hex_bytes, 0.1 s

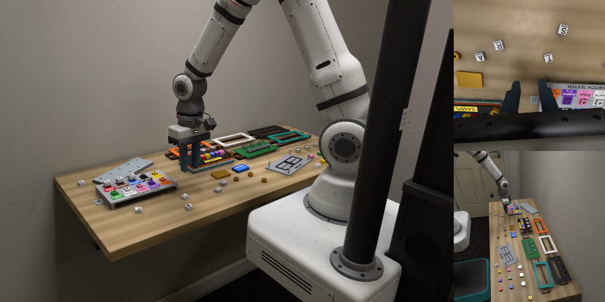R -90 420 927, -1 100 0, -70 -1 -72, 28. Camera 498, 1 37 93, 100 -3 0

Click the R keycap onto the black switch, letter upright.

8C475E84F8087F77B9BF1
